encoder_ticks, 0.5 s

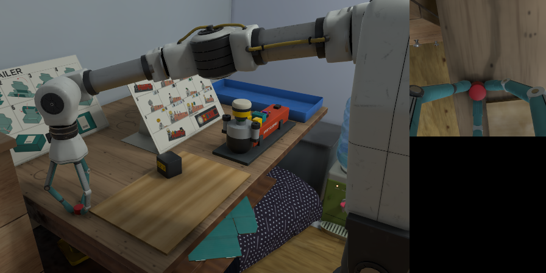R joints 81 -4 -100 34 -89 75 -16, 659 96 763, 0 0 -100, -58 -82 0, 24, tips 0 -19 200, 16 9 201, -16 9 200. Torso joints 336. Base. Camera -3 468 1297, 53 -73 -44, -81 -59 0
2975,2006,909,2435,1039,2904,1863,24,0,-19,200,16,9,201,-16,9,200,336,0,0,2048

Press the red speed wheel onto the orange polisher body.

3020,2036,920,2501,1049,2940,1893,7,0,-10,197,4,2,196,-4,2,195,336,0,0,2048
